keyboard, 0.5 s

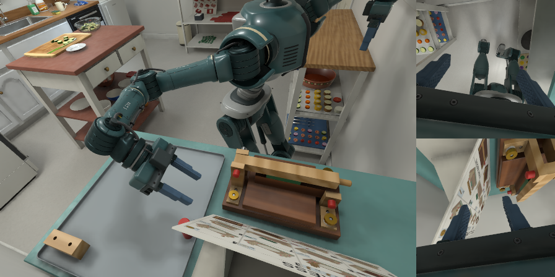R -79 406 255, 73 65 -20, 26 1 97, 55. L 528 327 757, 0 100 0, -62 0 -79, 110. Base. Camera 613, -7 70 71, 100 10 0

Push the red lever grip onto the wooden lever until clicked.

R> a63 f93 s8 k3 q1 l8 x10
